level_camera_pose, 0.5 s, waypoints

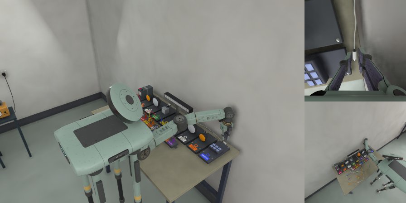R 553 1247 1379, 3 100 2, 91 -4 42, 17. Base. Camera 1301, -1 55 84, 100 1 0
R638812595503600502591496542017 B500500500

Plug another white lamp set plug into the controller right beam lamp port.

R639820595
